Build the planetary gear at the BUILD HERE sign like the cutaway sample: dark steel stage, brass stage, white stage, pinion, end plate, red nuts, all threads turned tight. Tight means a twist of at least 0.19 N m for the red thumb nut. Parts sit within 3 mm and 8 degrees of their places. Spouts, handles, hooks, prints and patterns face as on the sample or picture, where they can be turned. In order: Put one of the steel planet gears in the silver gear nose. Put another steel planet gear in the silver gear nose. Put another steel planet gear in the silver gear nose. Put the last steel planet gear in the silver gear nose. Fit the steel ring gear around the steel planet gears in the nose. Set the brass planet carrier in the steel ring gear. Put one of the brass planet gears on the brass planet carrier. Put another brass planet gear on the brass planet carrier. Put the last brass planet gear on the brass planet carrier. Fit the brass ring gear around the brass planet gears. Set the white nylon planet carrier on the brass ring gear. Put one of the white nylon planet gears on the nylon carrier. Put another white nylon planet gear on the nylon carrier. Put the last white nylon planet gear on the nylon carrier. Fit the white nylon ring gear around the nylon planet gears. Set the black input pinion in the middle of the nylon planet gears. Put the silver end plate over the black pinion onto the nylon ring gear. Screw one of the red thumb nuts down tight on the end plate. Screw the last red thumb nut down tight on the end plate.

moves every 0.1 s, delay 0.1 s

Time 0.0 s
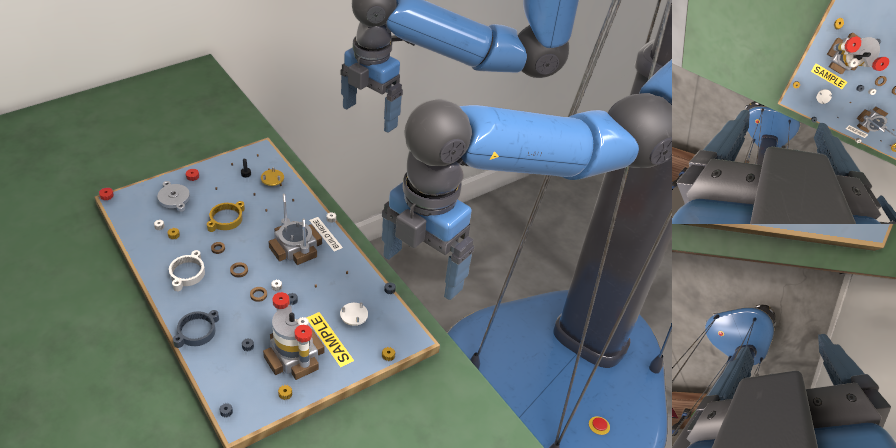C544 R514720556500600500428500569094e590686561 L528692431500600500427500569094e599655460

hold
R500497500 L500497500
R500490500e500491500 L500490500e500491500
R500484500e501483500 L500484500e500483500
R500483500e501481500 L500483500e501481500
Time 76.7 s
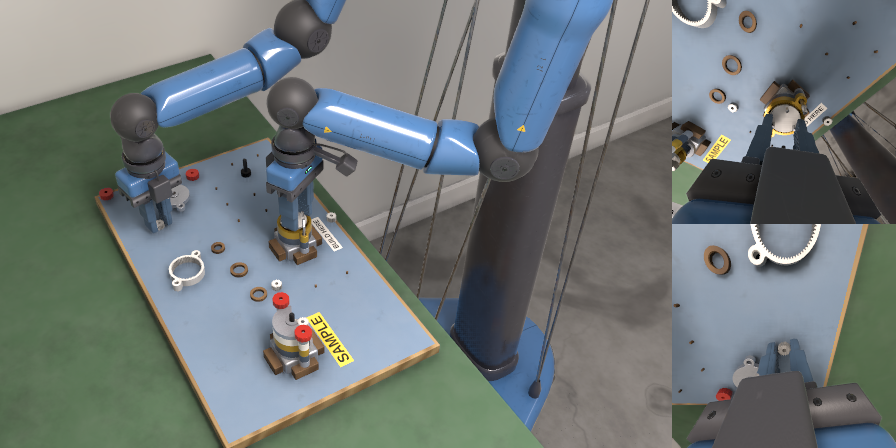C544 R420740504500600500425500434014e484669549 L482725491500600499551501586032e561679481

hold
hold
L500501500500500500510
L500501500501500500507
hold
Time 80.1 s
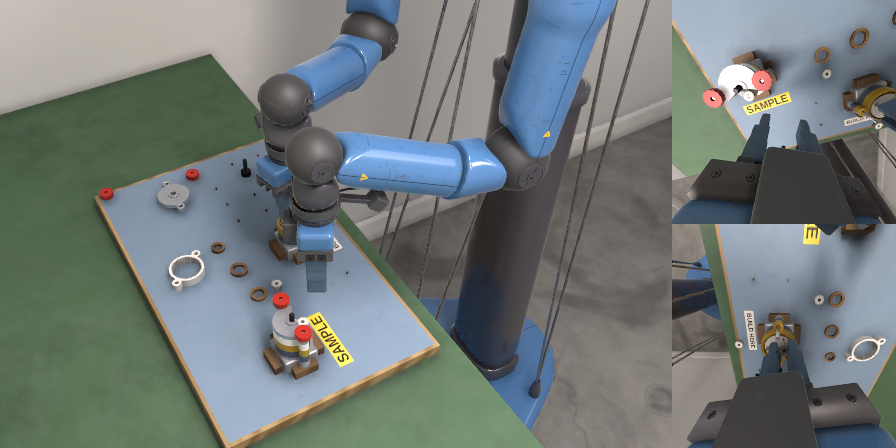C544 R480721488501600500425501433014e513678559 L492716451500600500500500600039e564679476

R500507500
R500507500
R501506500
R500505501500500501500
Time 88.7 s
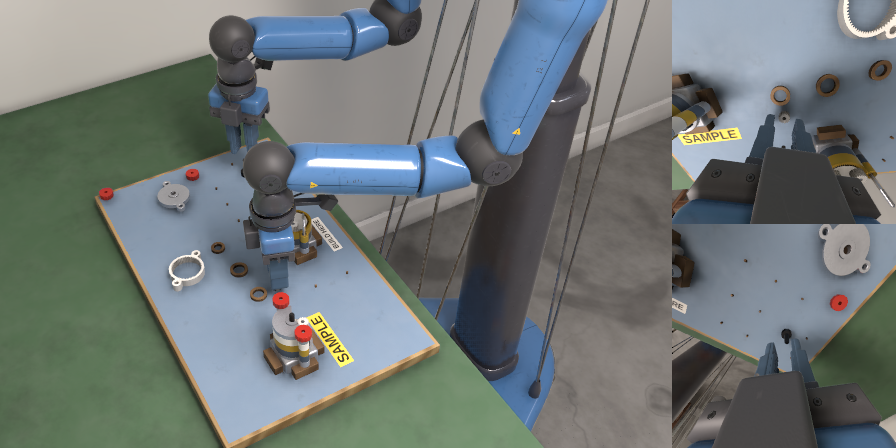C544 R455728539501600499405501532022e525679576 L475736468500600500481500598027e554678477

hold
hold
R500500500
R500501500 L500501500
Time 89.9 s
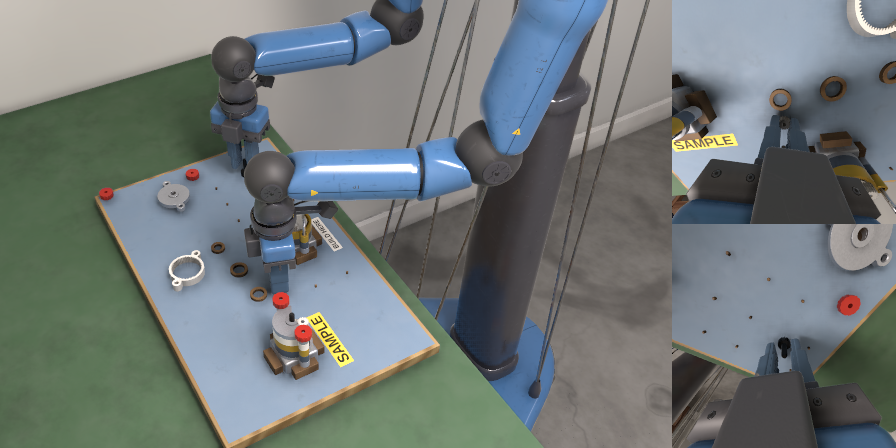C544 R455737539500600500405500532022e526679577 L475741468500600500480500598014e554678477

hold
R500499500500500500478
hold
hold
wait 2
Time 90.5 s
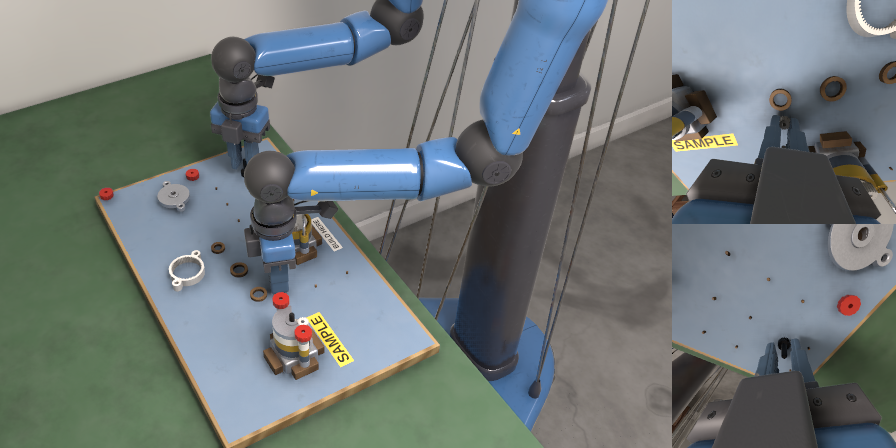C544 R455737539500600500405500532018e526679577 L475740468500600500480500598014e554678477

hold
hold
R501500500
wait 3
L500492500
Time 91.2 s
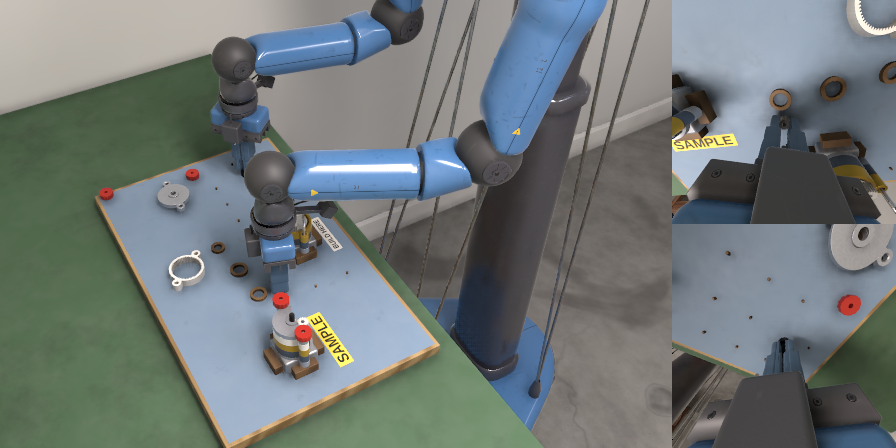C544 R455737539500600500405500532006e526679577 L475741468500600500480500598014e554678477

L500483501
L501471503
L503461507500499500500
L507458515500497500500
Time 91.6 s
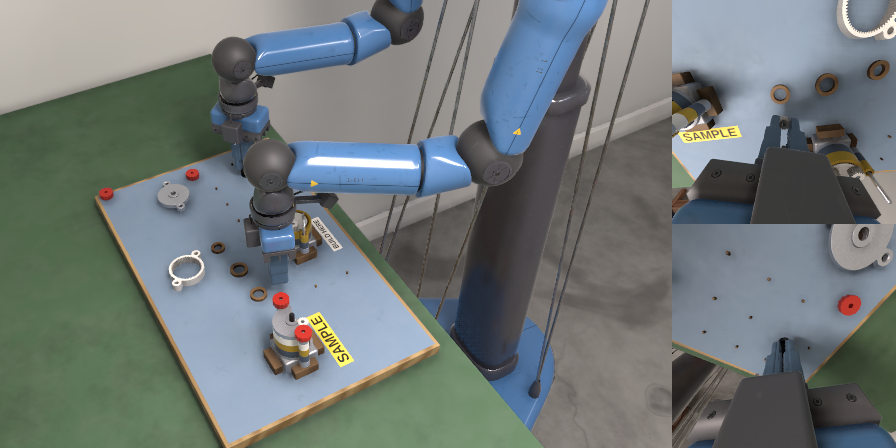C544 R455737539500600500405500532006e526679577 L475733468500600500480500598014e555678477

L510461524500496499500
L513468533500494499500
L515478538500493500500
L515493539501493500500
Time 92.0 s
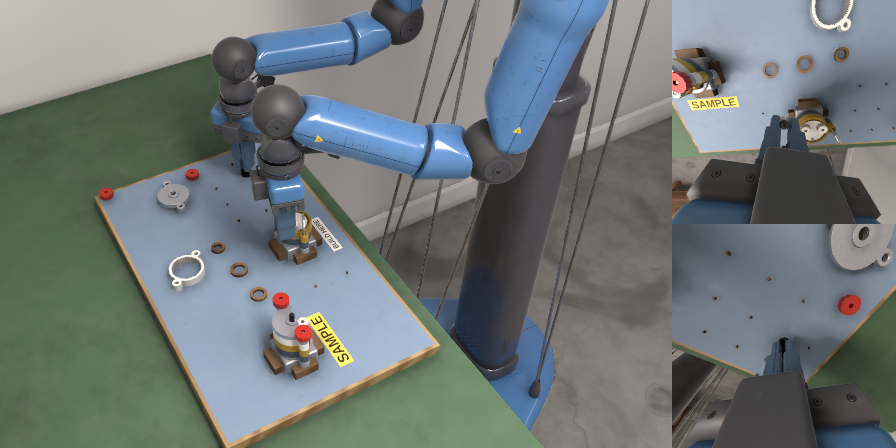C544 R455737539500600500405500532006e526679577 L479717478500600499474501597014e557678479

L515506536501493499500
L510514525500495499500
L505516514500497500500
L502510505
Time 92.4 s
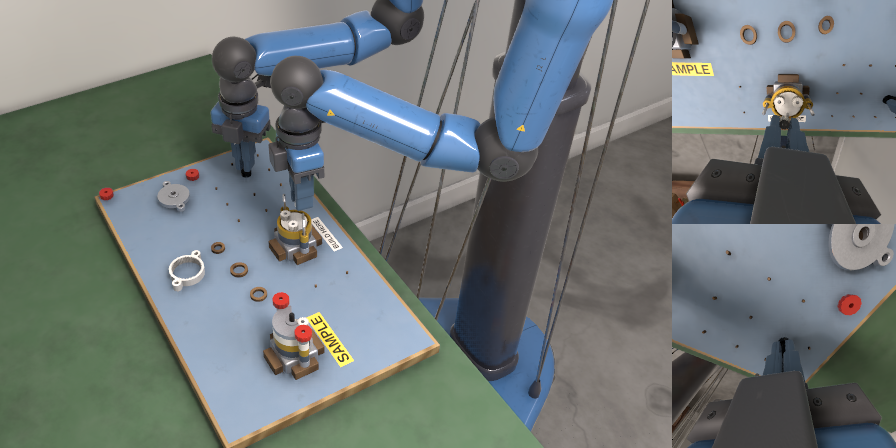C544 R455737539500600500405500532006e526679577 L485718493501600499465501594014e561679481

hold
hold
hold
L500504501
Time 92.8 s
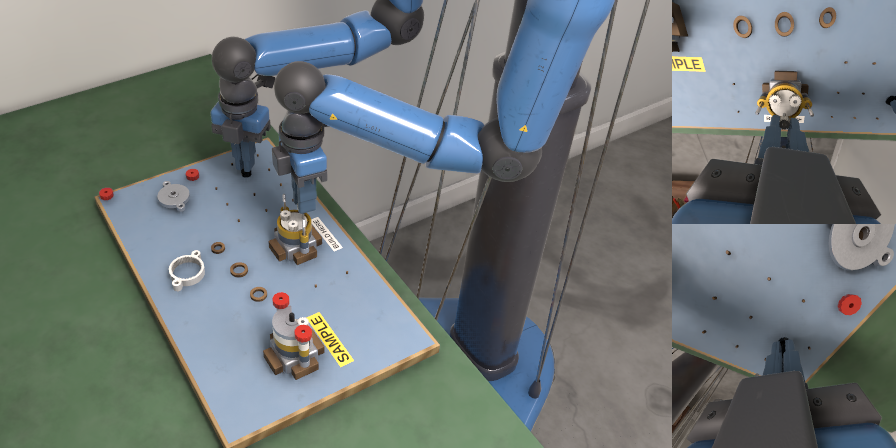C544 R455737539500600500405500532006e526679577 L485720494500600500464500593014e562679481

L500509501
L500510500
L500508500
L500507500
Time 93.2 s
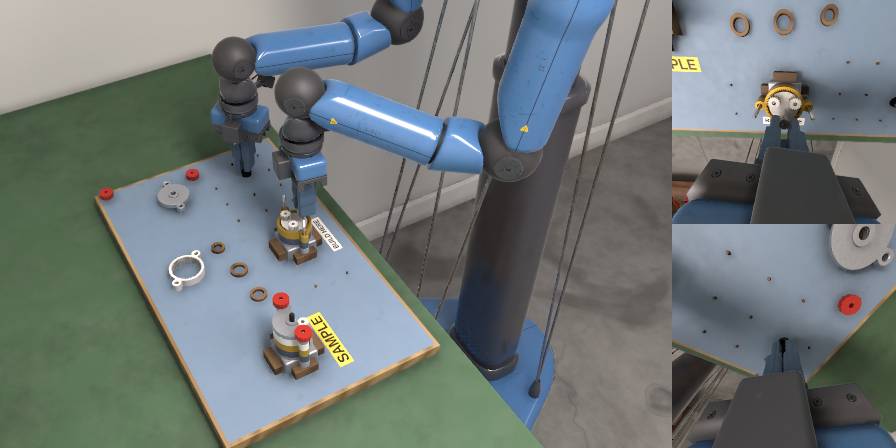C544 R455737539500600500405500532006e526679577 L485723494500600500464501593014e563679481

L500506500
L500504500
hold
hold
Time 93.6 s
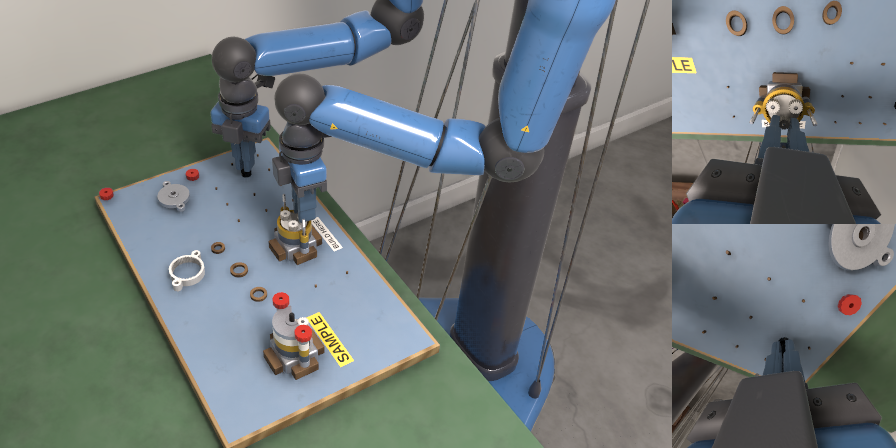C544 R455737539500600500405500532006e526679577 L485726494500600500464500593014e563679481

L501500500500500500510
L501500500500500500504
L500496500
L500489500
L496480498500499500500
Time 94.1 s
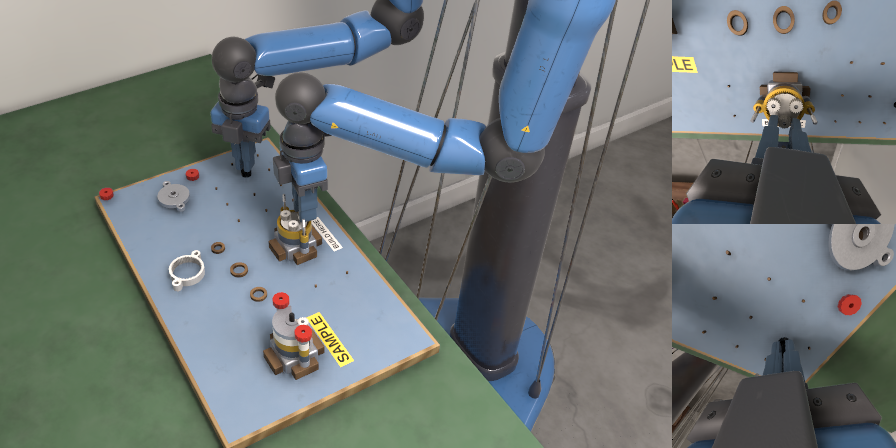C544 R455737539500600500405500532006e526679577 L485724494500600500464500593018e563679481

L489474496500498500500
L477477492500495500540
L465487487500491500540
L457495484500489500540
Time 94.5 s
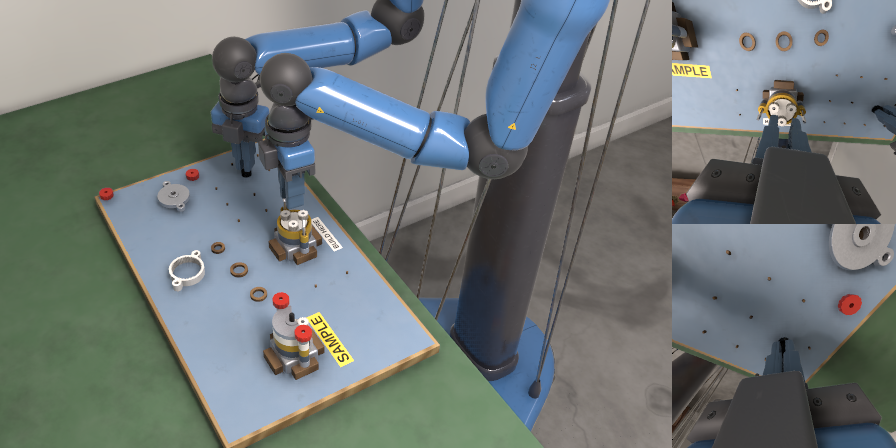C544 R456737539500600500405500532006e526679577 L478715492500600500459500591018e557678481

R499500500 L454499483500488500540
L453502483500488500540
L454506483500489500528
L457514484500489501500
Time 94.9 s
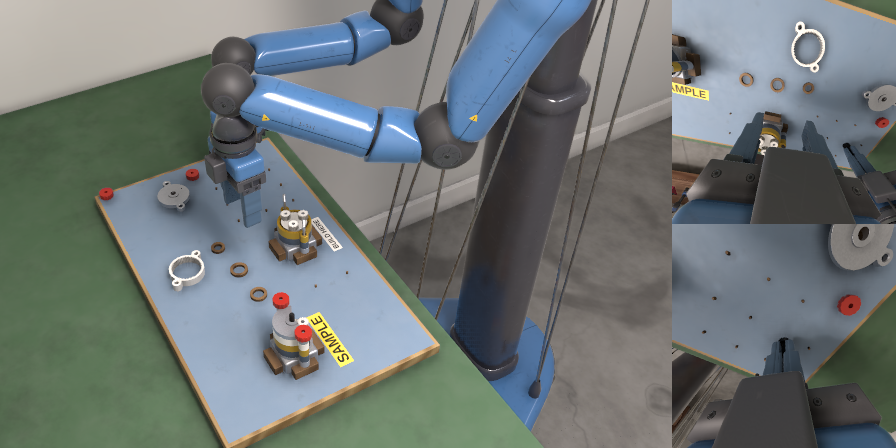C544 R455737539500600500405500532006e526679577 L458715484501600500443500582064e539673481

L461524486500490501500
L465531488500491501500
L468535489500492501500
L476532491500494501500
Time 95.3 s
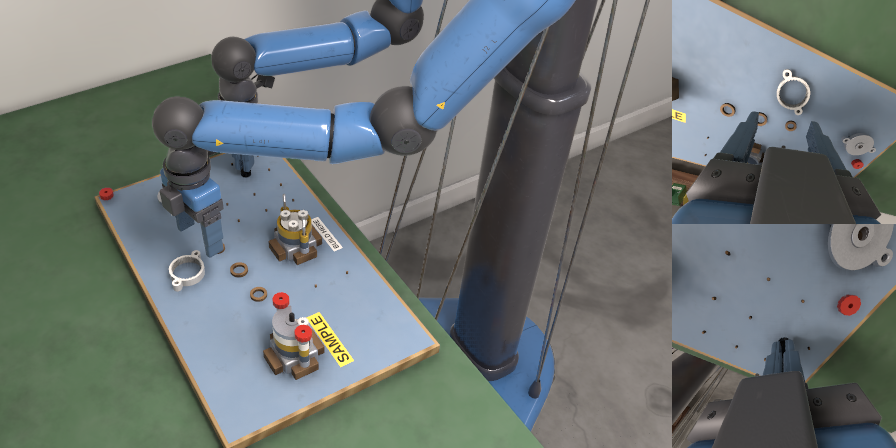C544 R455737539500600500405500532006e526679577 L442726478501600500432500573070e523665479

L486523495500496501500
L494513498
L498505500
hold
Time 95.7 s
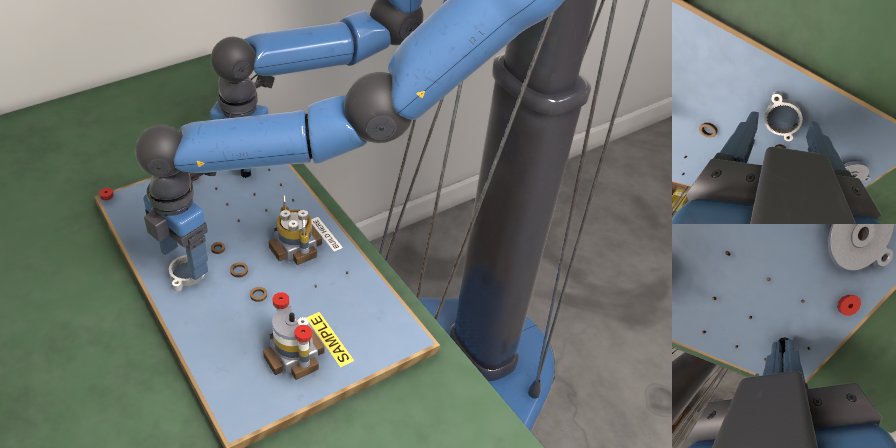C544 R455737539500600500405500532006e526679577 L436735476500600500428500569070e514658478

hold
hold
L501508500
L501515500
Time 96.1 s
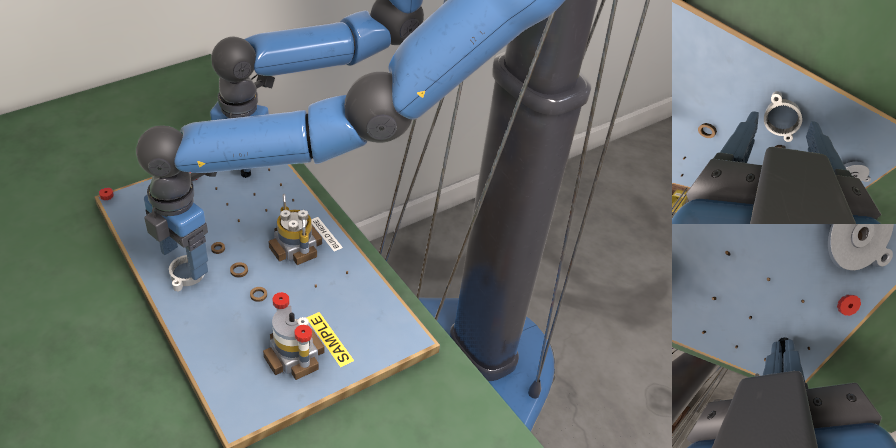C544 R455737539500600500405500532006e526679577 L436735476500600500428500570070e514658478

L501513500
L500506500
L500502500
hold
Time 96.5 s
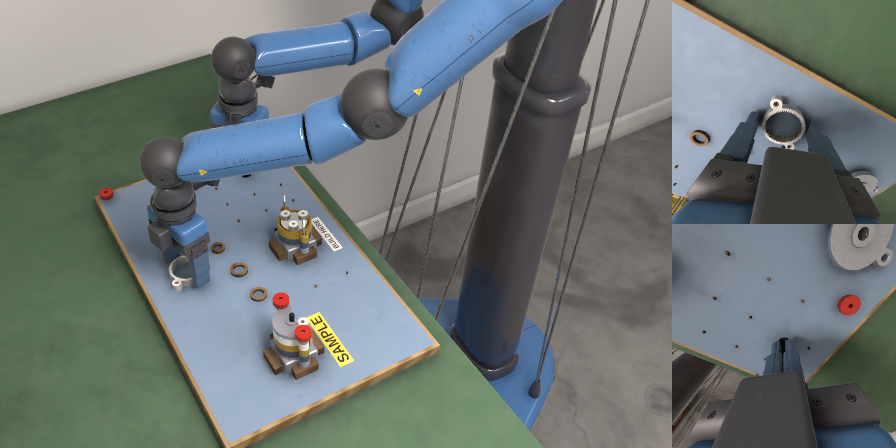C544 R455737539500600500405500532006e526679577 L436740476500600500428500570070e512657478

hold
L500500500500500500460
L500500500500500500460
L500499500500500500460
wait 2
L500500500500500500460
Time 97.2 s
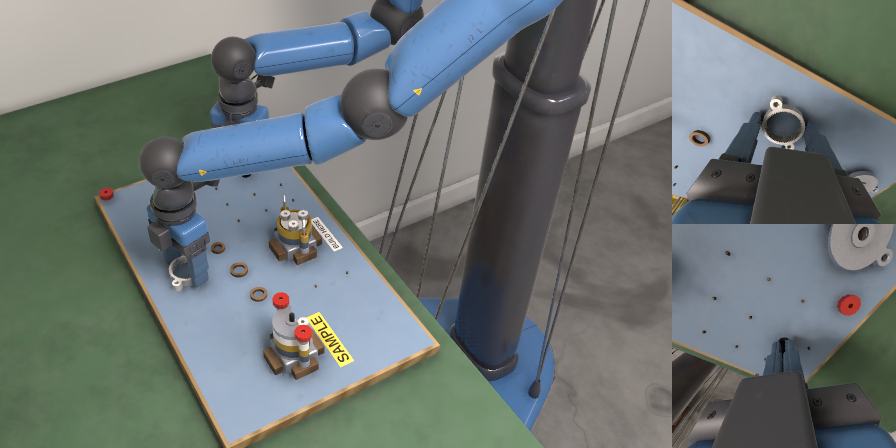C544 R455737539500600500405500532006e526679577 L436740476500600500428500570058e512657478

L500500500500500500490
L500500500500500500490
L500500500500500500490
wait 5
L501492500
L502482501500499500500
L508470503500495500500
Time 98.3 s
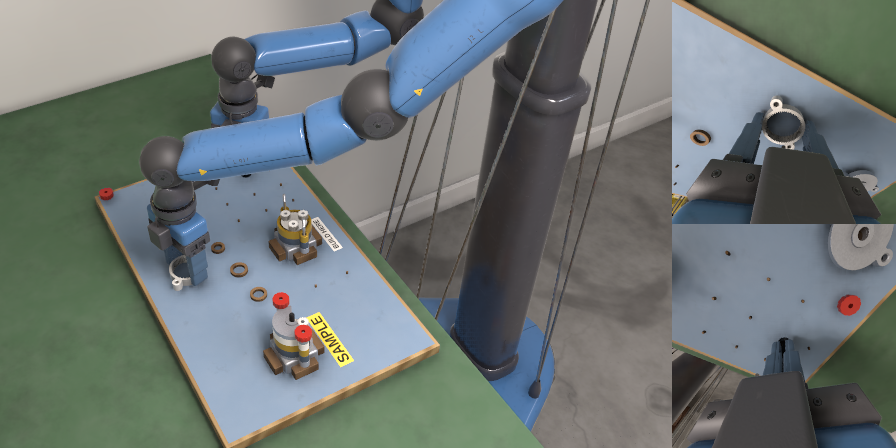C544 R455737539500600500405500532006e526679577 L436739476500600500428500570057e513658478

L516461505500491499500
L523458508500488499500
L527460510500486499500
L530468511500484499500
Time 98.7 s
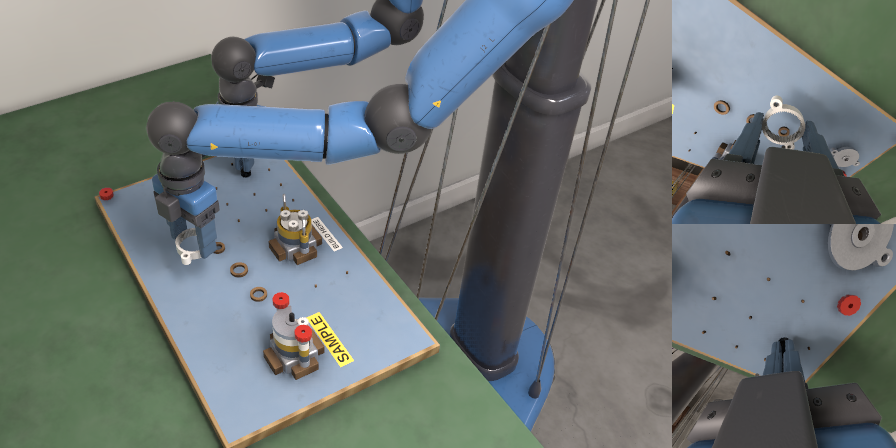C544 R455737539500600500405500532006e526679577 L442723478500600500420500560057e522665479

L531478511500483499500
L532489511500483500500
L532496512500482500500
L532500512500482499500
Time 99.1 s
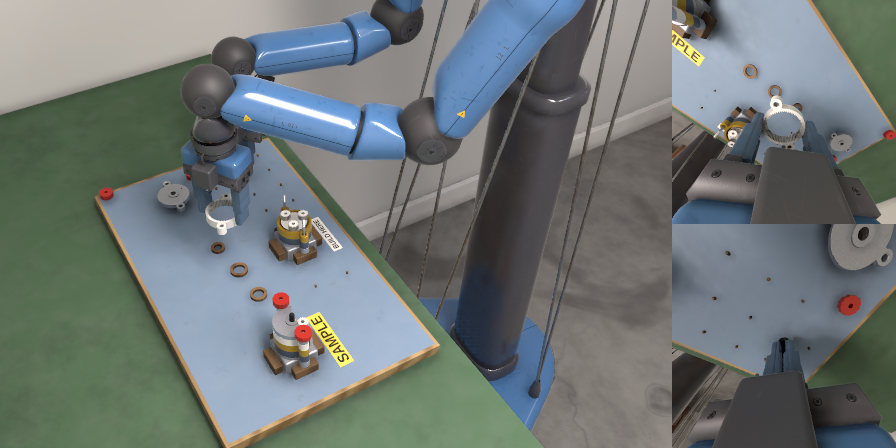C544 R455737539500600500405500532006e526679577 L456713483499600500408499539057e534671480

L532500511500483499500
L532500511500483500500
L532500511500483500500
L529501511500484500500
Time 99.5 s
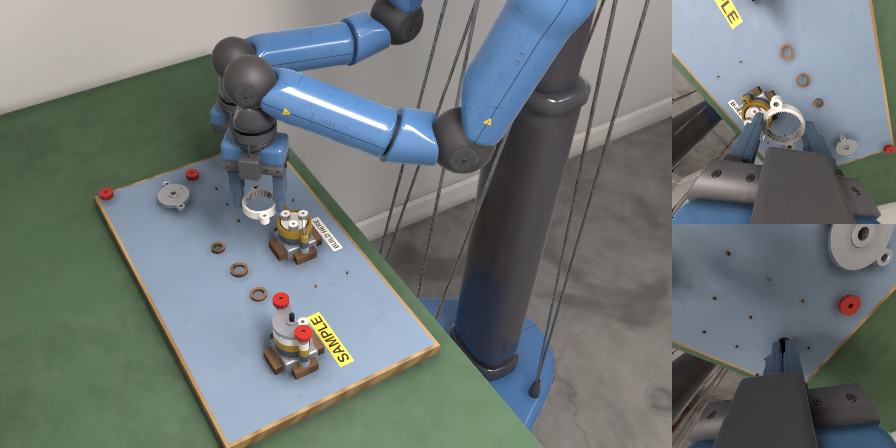C544 R455737539500600500405500532006e526679577 L471713488499600500400499510057e550677481

L525502509500486499500
L516504506500491499500
L508507503500496500500
L502505501
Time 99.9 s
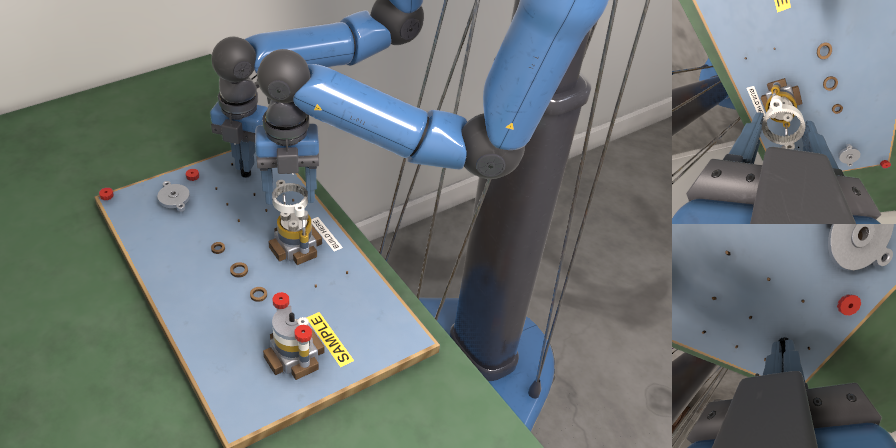C544 R455737539500600500405500532006e526679577 L481714492500600500400500492057e557678481

L501502500
hold
hold
L500501500501499500500
L500503500
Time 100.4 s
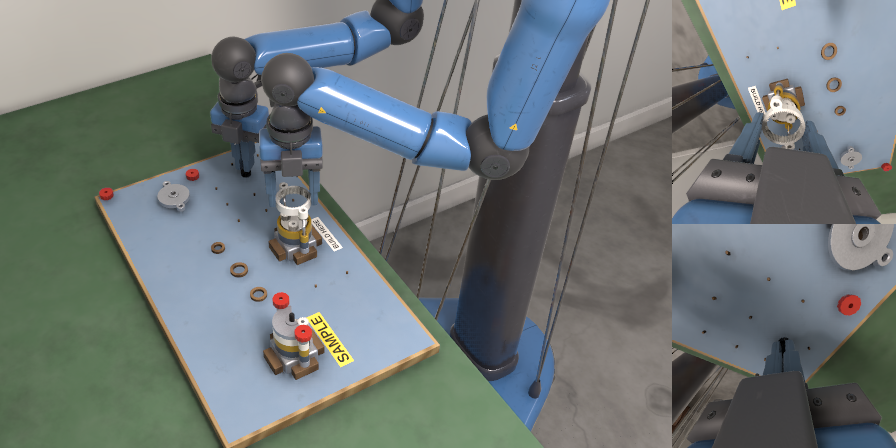C544 R455737539500600500405500532006e526679577 L481715492500600500400500492057e557678481

L500505500500500500500
L500507500
L500513500
L500517500
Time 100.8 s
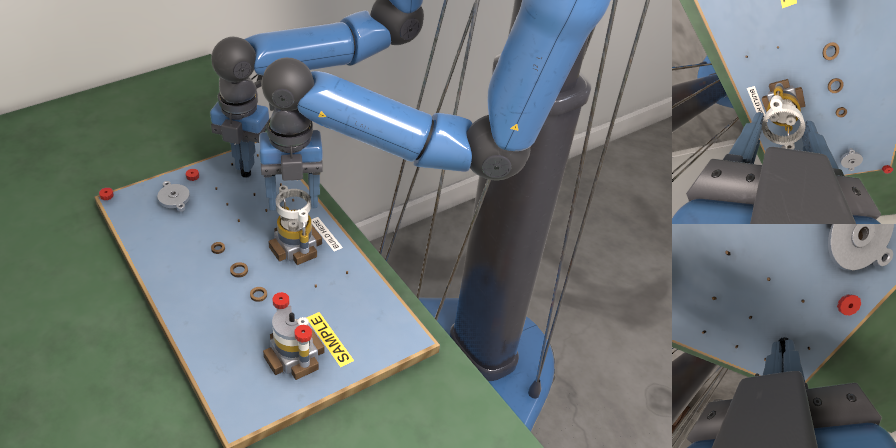C544 R455737539500600500405500532006e526679577 L481717492500600500400500491057e558678481

L500514500
L500509500
L500507500
L500506500
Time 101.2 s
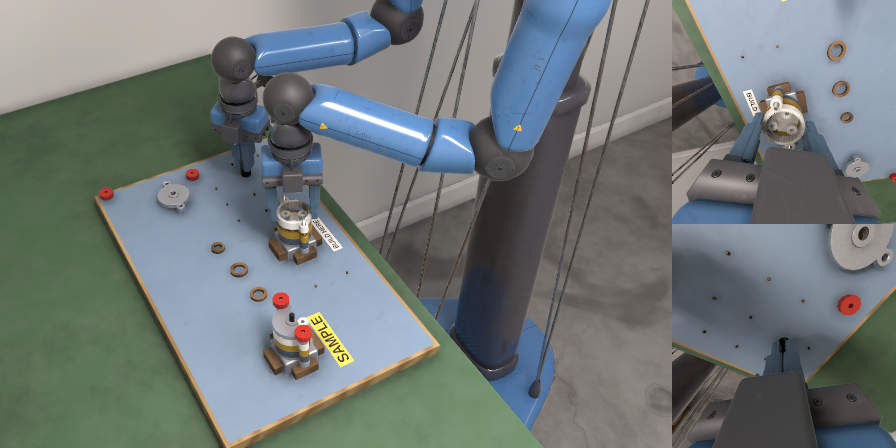C544 R455737539500600500405500532006e526679577 L481723492500600500400500491057e559679481

L500504500
hold
hold
L500500500500500500510
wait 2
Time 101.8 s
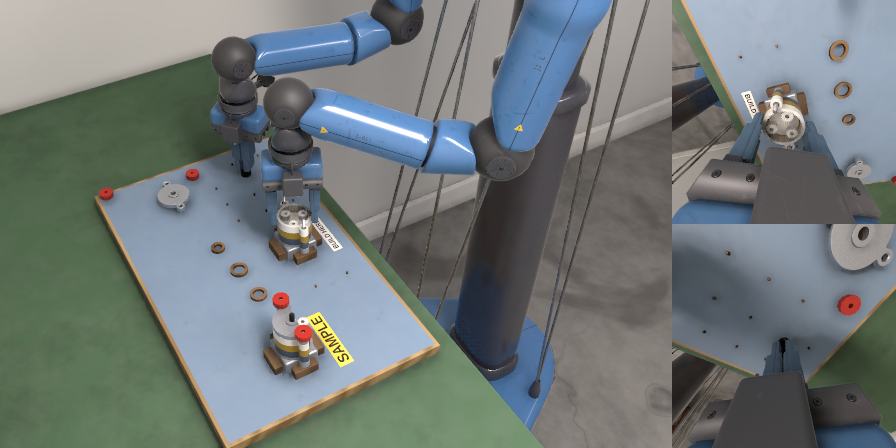C544 R455737539500600500405500532006e526679577 L481725492500600500400500491057e559679481

hold
hold
hold
R500495500 L500496500
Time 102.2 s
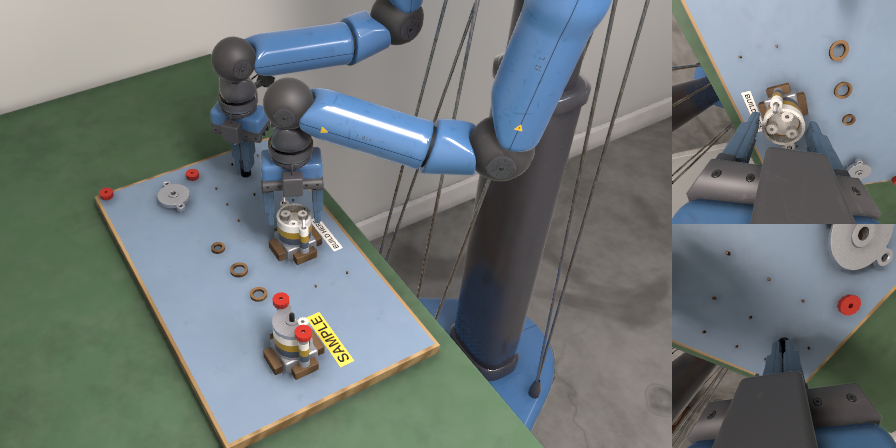C544 R455737539500600500405500532006e526679577 L481725492500600500400500491067e559679481

R501487499 L500488500
R504476493 L504481499500502500500
R509466484 L512478496500504500500
R513460475 L524482491500508500500
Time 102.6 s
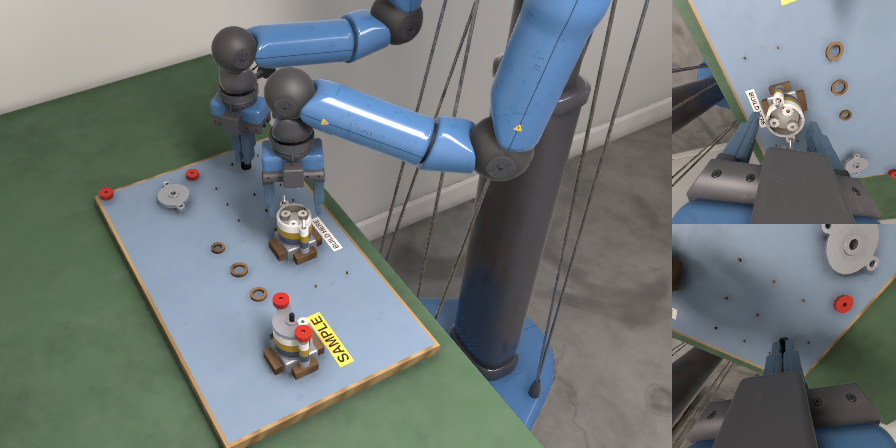C544 R456729537500600500405500532006e526679577 L482719491500600500400500493067e559679481

R516460469499500500500 L538492487500513500500
R518465465498501501500 L546498484500517500500
R520471461497501503500 L549500483500518499500
R521480457496500502500 L549500483500518499500
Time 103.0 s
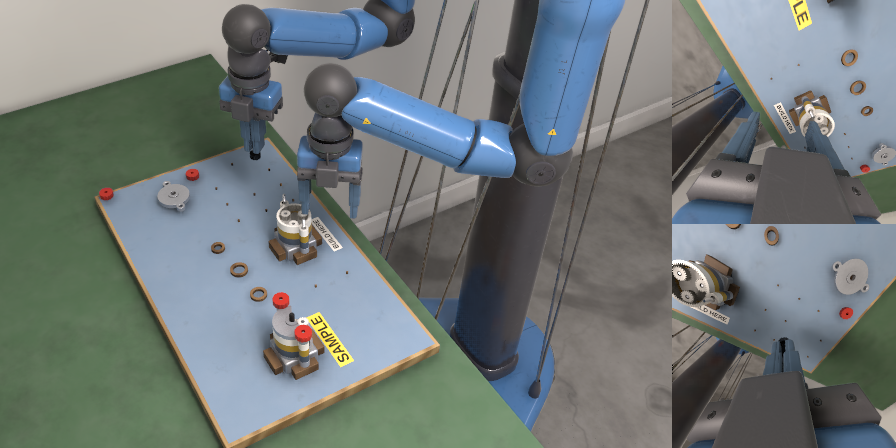C544 R464713523498600498406498533006e522679575 L499716486499600500401499514067e573680479

R523491455 L549500483499518499500
R524497454499501499500 L548500483499517500500
R524500454 L548500483500517500500
R522506459501501498500 L546500483500517499500
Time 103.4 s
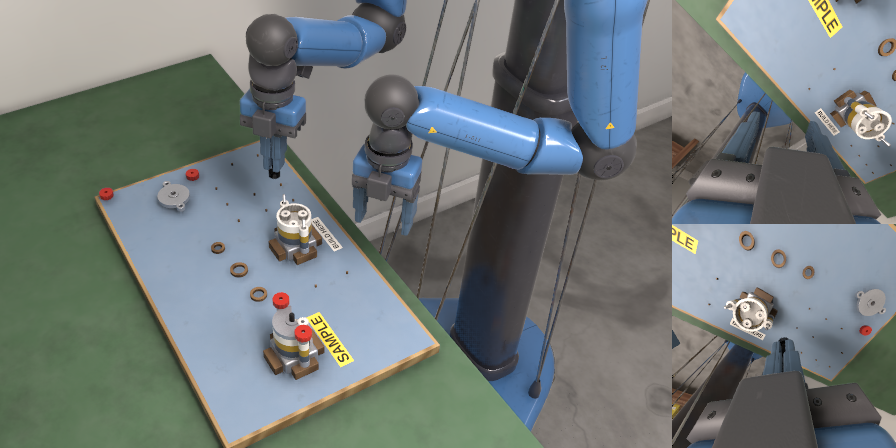C544 R474709504496600496406498534006e517679570 L520716478499600500408499540067e595677479

R518514468503500497500 L541500485500515499500
R512517479503500497500 L530500490500511500500
R505516491 L516500495499506500500
R500511498 L506500498499503499500
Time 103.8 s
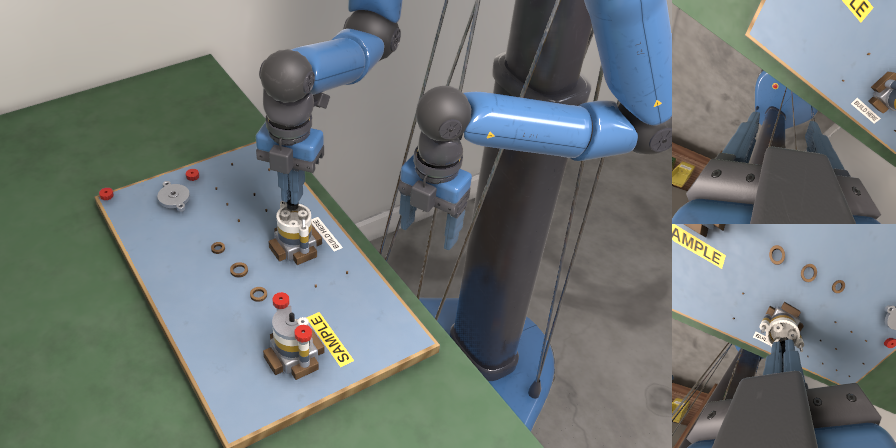C544 R481715492500600500406500534006e514679561 L536716473500600501418499557067e613670486

R499505501500500500500
L500500500500500500500
hold
hold
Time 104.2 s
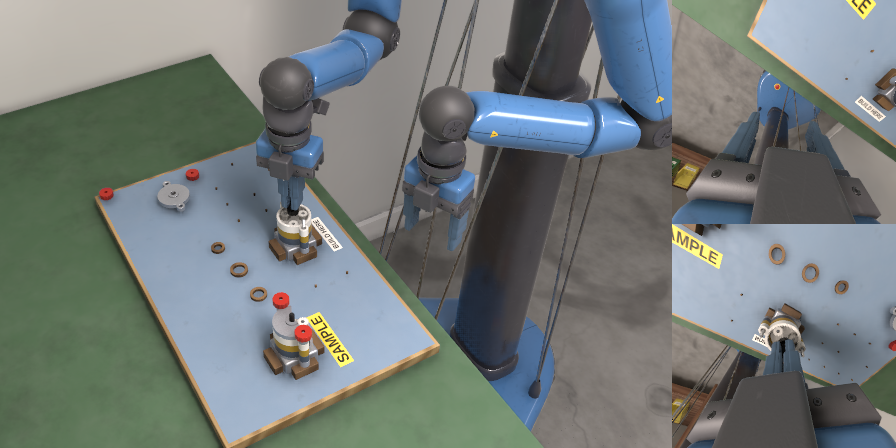C544 R480717492500600500406500534006e514679562 L537716473500600500419500559067e614669487

hold
R501503500
R501506500
R500507500
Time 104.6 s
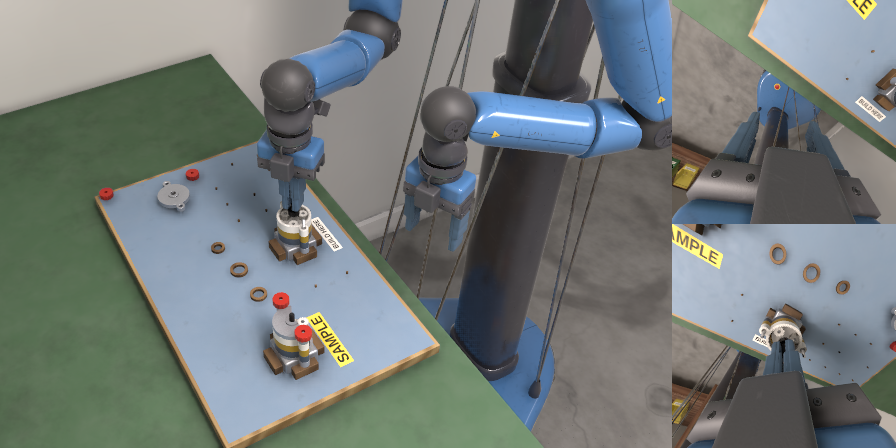C544 R481718492500600500406500534006e514679562 L537716472500600500419500558067e614669487

R500507500
R500506500
R500504500
R500503500
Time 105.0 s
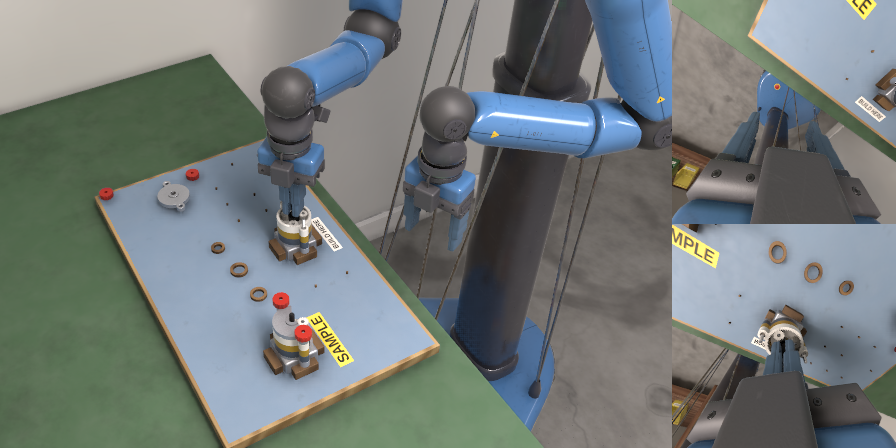C544 R481721492500600500406500534006e514679562 L537716472500600500419500558067e614669487

R500503499
R500502500
L500500500
R500500500
hold
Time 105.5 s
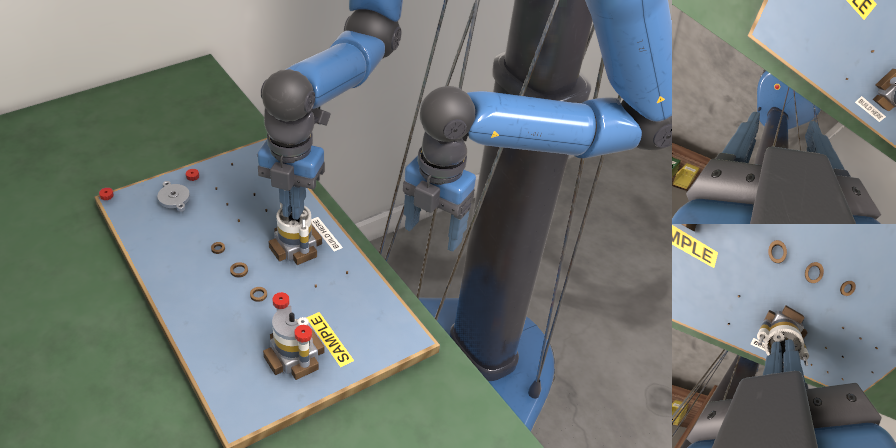C544 R481722492500600500406500534006e514679562 L537716472500600500419500558067e614669487

R500500500500500500510
hold
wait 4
R500499500
R501491500
